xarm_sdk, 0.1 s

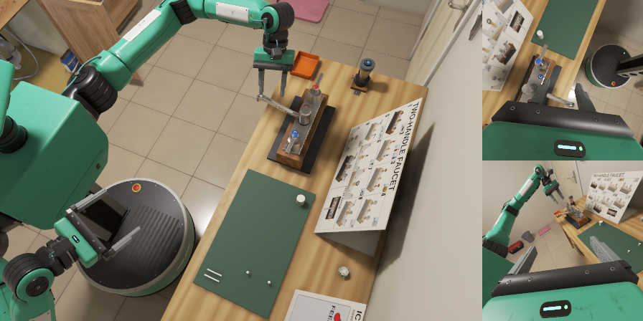R 389 -53 1180, 27 90 -35, 91 -36 -23, 110. L 561 463 1077, 11 -46 -88, -98 -22 -1, 52. Base. Camera 798 -145 1937, -24 38 -90, 91 40 -7
right.set_servo_cartesian([388.7, -53.1, 1180.4, -147.2, -65.4, 38.0])
right.set_gripper_position(850)
left.set_servo_cartesian([560.7, 463.2, 1076.6, -179.1, -28.2, -78.0])
left.set_gripper_position(400)
base.move(0.0, 0.0, 0.0)

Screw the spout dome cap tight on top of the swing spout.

right.set_servo_cartesian([389.1, -53.3, 1180.2, -147.2, -65.4, 38.0])
left.set_servo_cartesian([560.3, 462.6, 1077.1, -179.1, -28.6, -77.4])
base.move(-0.1, -0.2, 0.0)
